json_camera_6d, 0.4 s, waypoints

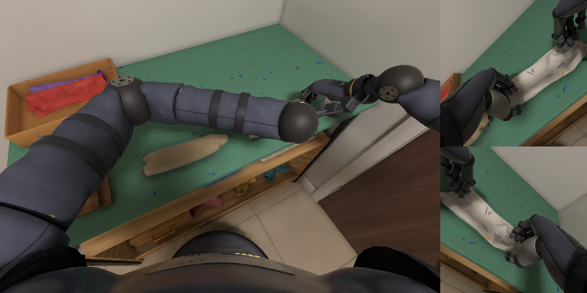R 270 -109 586, -8 46 89, -52 -78 35, 29, tips 15 25 124, 21 69 125, 4 69 125, -12 70 121, -28 71 109. L 117 -53 550, 0 43 91, 26 87 -41, 28, tips 15 -25 125, 21 -68 125, 4 -69 125, -13 -69 122, -28 -71 109. Base. Head 0 58. Camera 1259, 0 -53 -85
{"right": {"position": [0.270, -0.109, 0.586], "rotation": [-0.852, 0.428, -0.301, -0.517, -0.780, 0.353], "gripper": 0.029, "thumb": [0.015, 0.025, 0.124], "index": [0.021, 0.069, 0.125], "middle": [0.004, 0.069, 0.125], "ring": [-0.012, 0.070, 0.121], "little": [-0.028, 0.071, 0.109]}, "left": {"position": [0.117, -0.053, 0.550], "rotation": [0.964, -0.239, 0.113, 0.264, 0.873, -0.410], "gripper": 0.028, "thumb": [0.015, -0.025, 0.125], "index": [0.021, -0.068, 0.125], "middle": [0.004, -0.069, 0.125], "ring": [-0.013, -0.069, 0.122], "little": [-0.028, -0.071, 0.109]}, "base": [0.000, 0.000, 0.000], "head": [0.002, 1.014]}

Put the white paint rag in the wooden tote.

{"right": {"position": [0.272, -0.102, 0.586], "rotation": [-0.852, 0.428, -0.302, -0.518, -0.778, 0.357], "gripper": 0.029, "thumb": [0.015, 0.025, 0.124], "index": [0.021, 0.068, 0.125], "middle": [0.004, 0.068, 0.125], "ring": [-0.013, 0.068, 0.121], "little": [-0.028, 0.071, 0.109]}, "left": {"position": [0.119, -0.046, 0.551], "rotation": [0.965, -0.239, 0.112, 0.263, 0.871, -0.414], "gripper": 0.028, "thumb": [0.015, -0.025, 0.125], "index": [0.021, -0.068, 0.125], "middle": [0.004, -0.069, 0.125], "ring": [-0.013, -0.069, 0.122], "little": [-0.027, -0.070, 0.109]}, "base": [0.000, 0.000, -0.001], "head": [0.003, 1.013]}
